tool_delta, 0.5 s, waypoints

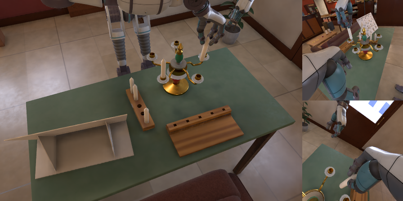R 239 602 800, -4 100 -1, 97 4 24, 10, tips 22 40 153, 33 67 154, 9 73 155. L 415 679 1071, -32 94 12, 35 0 94, 40, tips 22 -16 146, 22 -99 147, 8 -54 93. Base. Camera 941, 0 79 62, 100 0 0

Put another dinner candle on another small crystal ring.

R577555512500500500490t501513496i499494498m499491496 L501501501500500500501t500500500i500500501m500500500 B500500500
